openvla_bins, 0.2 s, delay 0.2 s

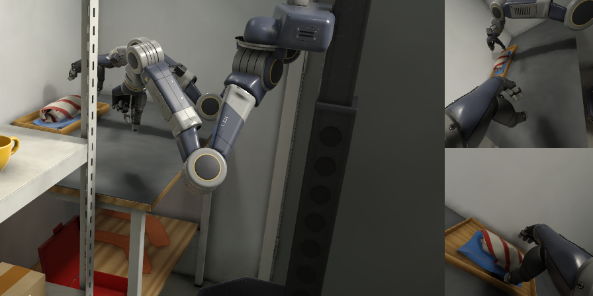R -463 -214 1721, -47 79 38, -85 -52 3, 87, tips 15 -5 124, 21 98 125, 4 98 125, -12 98 122, -27 97 106. L -237 -68 1365, -12 92 38, 42 40 -82, 28, tips 15 -25 125, 24 -69 125, 6 -68 125, -10 -40 66, -22 -39 59. Base. Camera 569, 10 -93 -34

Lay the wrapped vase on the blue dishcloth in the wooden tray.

155 123 118 128 129 125 232 128 128 128 128 128 128 128 128 128 128 128 128 128 128 128 128 128 128 128 128 128 75 128 128 128 128 128 128 128 128 128 128 128 128 128 128 128 128 128 128
